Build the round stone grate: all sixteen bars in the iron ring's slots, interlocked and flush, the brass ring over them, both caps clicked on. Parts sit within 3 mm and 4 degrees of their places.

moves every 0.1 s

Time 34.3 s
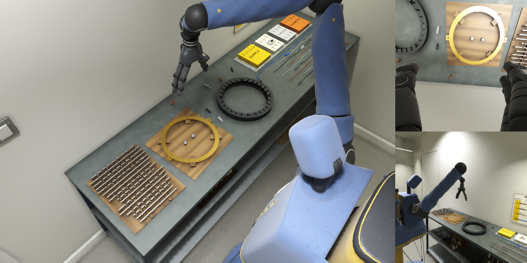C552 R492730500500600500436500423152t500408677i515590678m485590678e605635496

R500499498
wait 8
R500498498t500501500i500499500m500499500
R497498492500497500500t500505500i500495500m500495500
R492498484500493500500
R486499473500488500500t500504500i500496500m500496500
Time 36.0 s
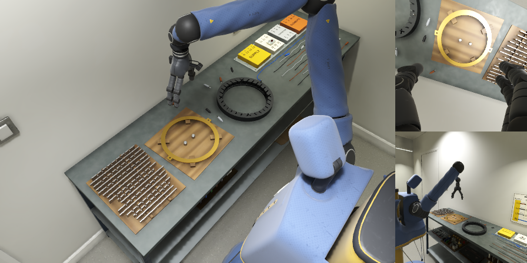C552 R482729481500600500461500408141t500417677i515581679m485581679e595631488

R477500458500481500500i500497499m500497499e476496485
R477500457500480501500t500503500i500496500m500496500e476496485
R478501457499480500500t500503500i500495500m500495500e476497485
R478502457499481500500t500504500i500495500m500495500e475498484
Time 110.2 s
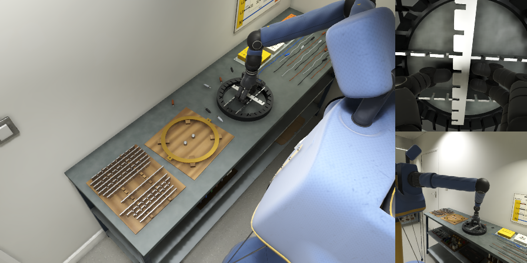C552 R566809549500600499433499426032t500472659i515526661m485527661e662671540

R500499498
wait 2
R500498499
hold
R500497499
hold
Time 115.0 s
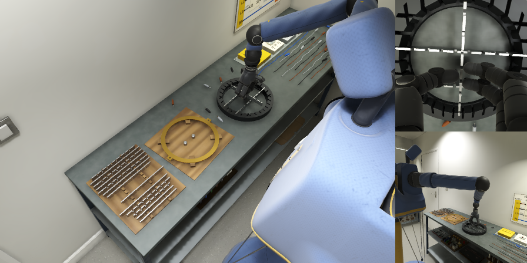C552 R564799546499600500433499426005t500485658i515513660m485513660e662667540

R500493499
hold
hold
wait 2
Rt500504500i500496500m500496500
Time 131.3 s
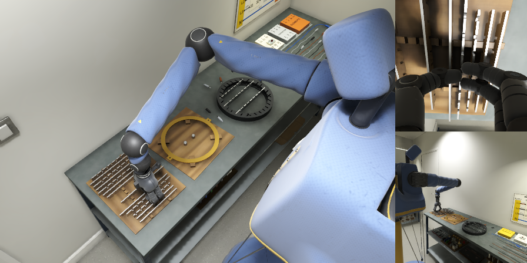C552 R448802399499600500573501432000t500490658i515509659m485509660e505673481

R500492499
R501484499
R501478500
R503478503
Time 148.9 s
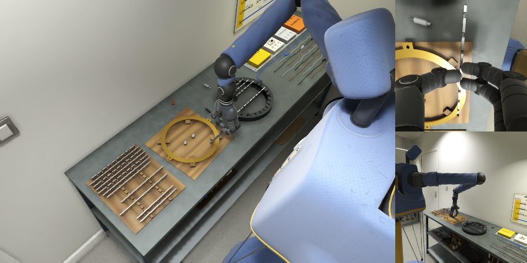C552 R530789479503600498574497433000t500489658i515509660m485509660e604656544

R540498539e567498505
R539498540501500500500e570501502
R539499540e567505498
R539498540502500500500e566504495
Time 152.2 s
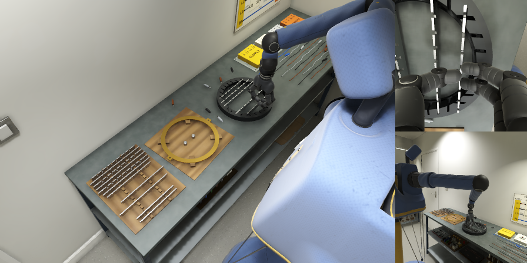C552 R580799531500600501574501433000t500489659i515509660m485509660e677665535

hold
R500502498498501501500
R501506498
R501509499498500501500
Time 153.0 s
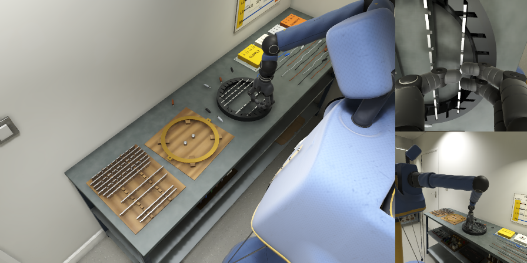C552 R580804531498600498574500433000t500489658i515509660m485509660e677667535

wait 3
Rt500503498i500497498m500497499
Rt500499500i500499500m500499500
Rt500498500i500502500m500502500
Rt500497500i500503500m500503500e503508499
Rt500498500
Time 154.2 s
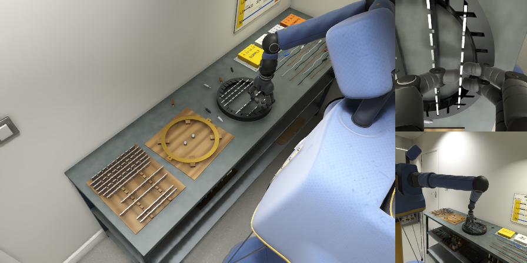C552 R579800530498600498574500432003t500487658i515512660m485513661e678667534

R475474483
R462477476
R455485471
R453493468500500499500
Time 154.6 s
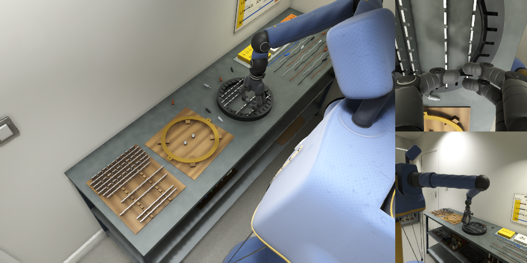C552 R563793520498600499574500432003t500487658i515512660m485512661e665665539

R452497468
R452498468e440500513
R453498468500500500500
R452498468e440500506
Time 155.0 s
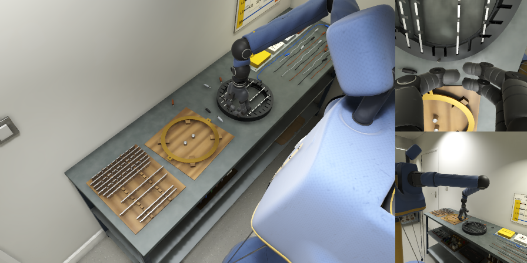C552 R543792507499600499574500432003t500487658i515512660m485512661e639664545

R452500468e441502504
R452498468e441501501
R452497468e441502498
R453499467501500500500e440504496
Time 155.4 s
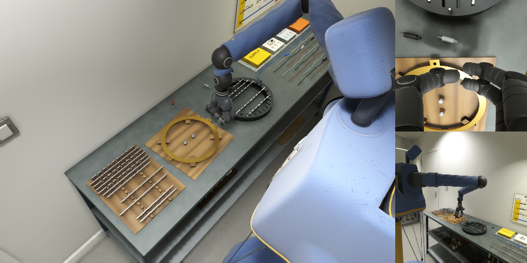C552 R523793494499600499574500432003t500487658i515512660m485512661e612664545

R452499468
R451498468e443503491
R452499468e445504488
R452498468e446503486
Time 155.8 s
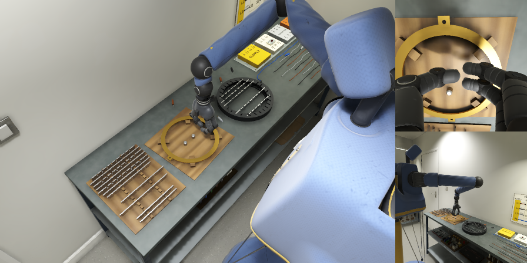C552 R502793481499600500574500432003t500487658i515512660m485512661e587666541

R452498468e447503483
R452498468e448504481
R452499468e449505479
R452499468e450505477
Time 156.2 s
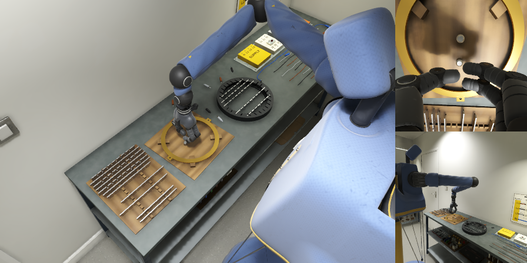C552 R482793468500600499574500432003t500487658i515512660m485512661e563666532

R451499468
R452498468501501501500
R452498468
R452498468
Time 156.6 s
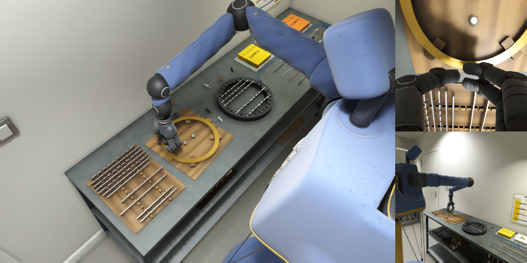C552 R462792455499600500573500431003t500487658i515512660m485512661e543668521

R452499468e456504467
R452500468e458502465
R451499468e457501462
R452499468
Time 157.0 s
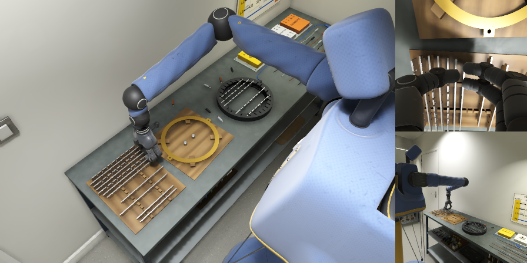C552 R441792442500600500573500431003t500487658i515512660m485512661e525669506

R452499468
R453501469
R454504470501500500500
R463508475e467493455
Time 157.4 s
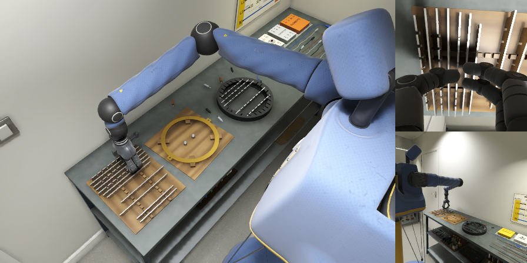C552 R424794431500600500573500432003t500487658i515512660m485512661e509672488

R475511482
R486508491
R496505496
hold
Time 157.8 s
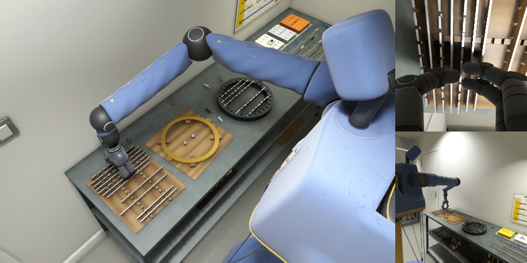C552 R417798426500600500573500432003t500487658i515512660m485512661e503670478

hold
R501498499500500501500
hold
R500499499
hold
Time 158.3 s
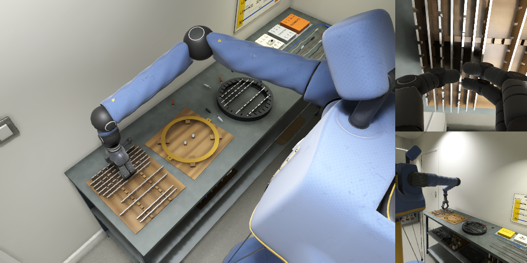C552 R417797426499600500573501432003t500487658i515512660m485512661e503670479

hold
R501500500
hold
hold
hold
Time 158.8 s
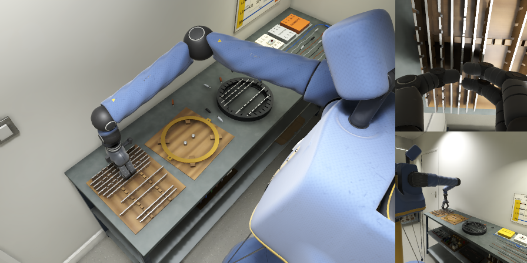C552 R417798426499600500573501432003t500487658i515512660m485512661e503670479

R501505499
R502511500
R502513500
R500510500500500500500
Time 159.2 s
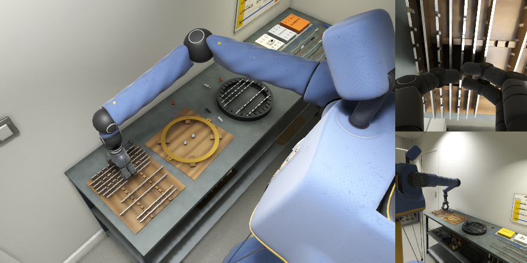C552 R417802427499600500573501432003t500487658i515512660m485512661e503673479

R500508498
R501506498
hold
hold
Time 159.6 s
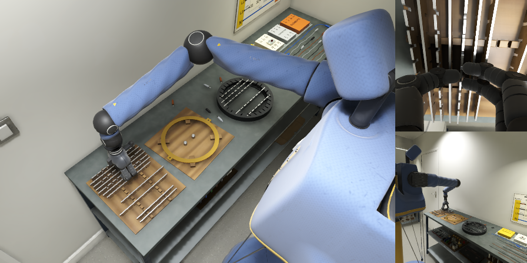C552 R417804427499600500573501432002t500487658i515511659m485512660e503675479

R501499499t500499501i500501501
R500497499
R500497498
R500498497
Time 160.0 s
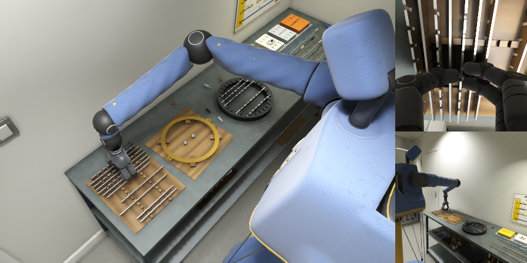C552 R417803427500600500573500432003t500486659i515512660m485512660e503674479

R501501497
R500503498
R500503499
hold
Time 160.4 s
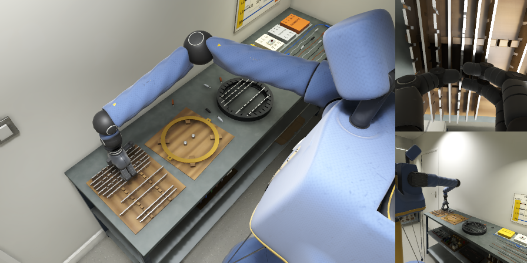C552 R417804426499600500573500432002t500487658i515512660m485512660e503675478

hold
hold
hold
Rt500504501i500496501m500496501
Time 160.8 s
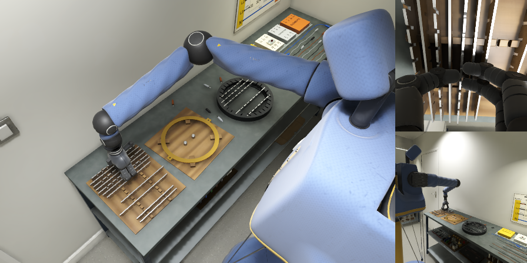C552 R417804426500600500573500432002t500487658i515511660m485511660e503675478

hold
Rt500504501i500496501m500496501
Rt500500499i500500499m500500499
Rt500503498i500498498m500498498
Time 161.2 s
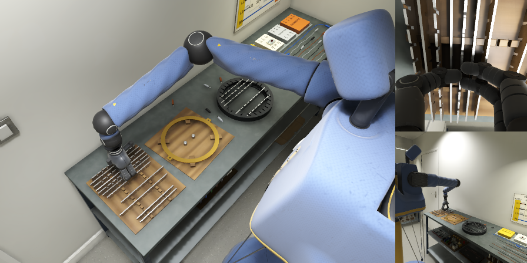C552 R417804426499600500573501432000t500489658i515509660m485509660e503675478

Rt500505496i500496497m500496497
Rt500506496i500495497m500495497
hold
hold
hold
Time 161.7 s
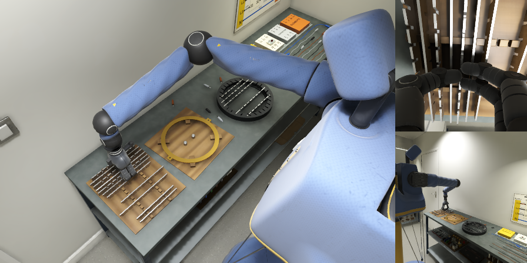C552 R417804426499600500573500432000t500489658i515509659m485509659e503675478

R501501498
R501499498
R501497499
R500494499
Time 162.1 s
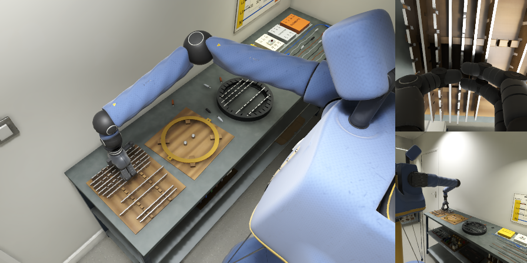C552 R417804426500600500573500432000t500489658i515509659m485509659e503675478

R500493499
R501494498
R501497499
hold
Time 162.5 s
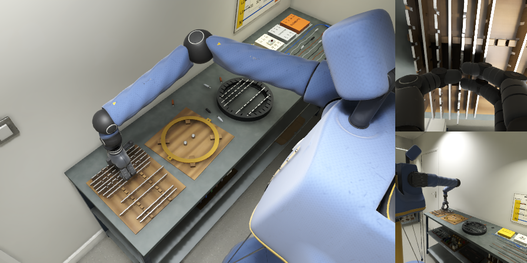C552 R417802426499600500573501432000t500489658i515509659m485509660e503674479

R500498499
hold
hold
hold
R501497498
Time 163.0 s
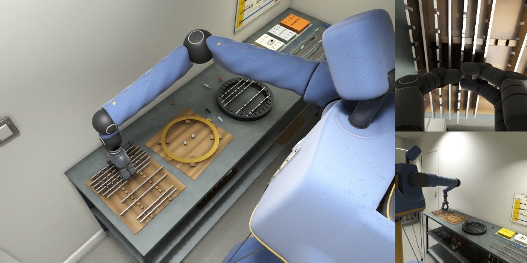C552 R417802426500600500573500432000t500489658i515509659m485509660e503674479

hold
hold
hold
R500491499
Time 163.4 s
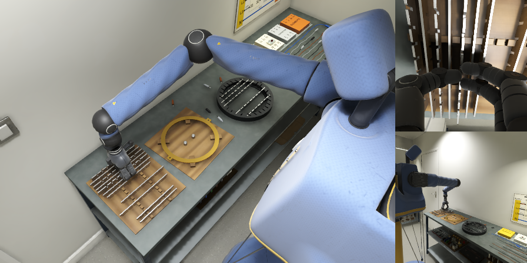C552 R417802426500600500573500432000t500489658i515509659m485509660e503673479

R500484499
R501478500
R505477503
R515478512e510484517
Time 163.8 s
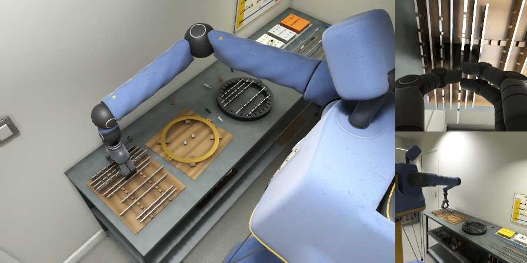C552 R418794426499600500573501432000t500489658i515509659m485509660e504669481

R527481522
R537486530
R542492534500500499500
R545496536
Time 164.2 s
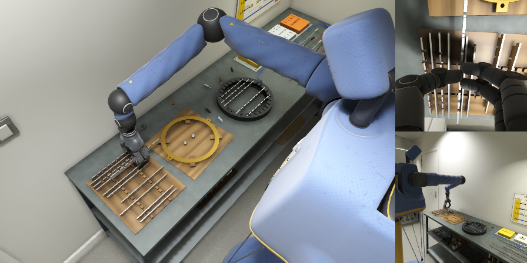C552 R431789438499600501573501432000t500489658i515509659m485509660e515663495

R544498536e536494539
R544498535
R543498535
R544498535
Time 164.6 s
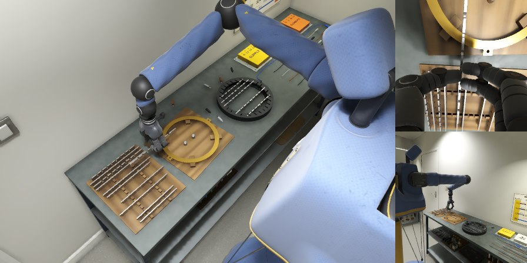C552 R452789456499600501573501432000t500489658i515509659m485509660e531661512

R544499536
R544499535500499499500e541494529
R544499536
R543498535501500499500
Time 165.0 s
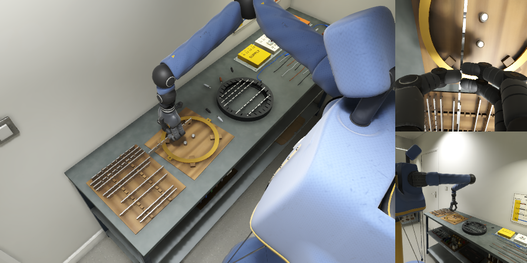C552 R470789471499600501574501432000t500489658i515509659m485509660e550658525

R543498535
R543498535
R543498535e548495521
R544498535
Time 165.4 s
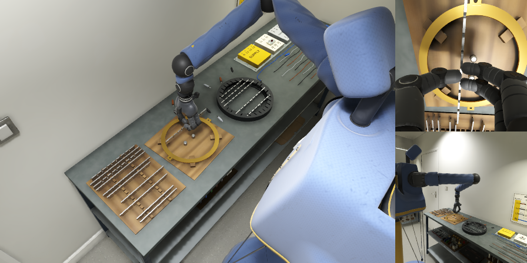C552 R488789487500600502573501432000t500489658i515509659m485509660e570657535

R543497535
R543498535500500499500
R543498535e551498513
R544498535e552496511
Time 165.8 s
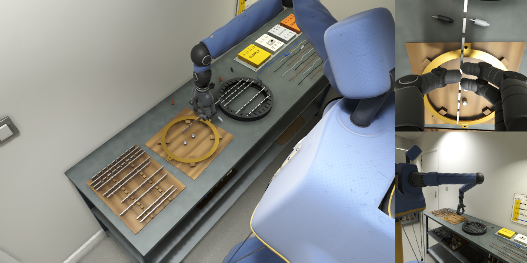C552 R506789502500600501574501432000t500489658i515509659m485509660e592656542

R543498535e552497509
R543498535
R543499536501500499500
R543498536
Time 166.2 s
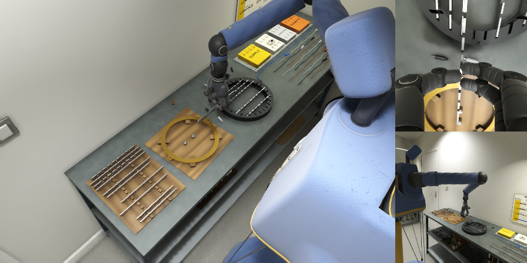C552 R525789518501600502574501432000t500489658i515509659m485509660e614655545

R543498535e553500501
R543498535e552499499
R543498535e551501497
R543498535e548505495
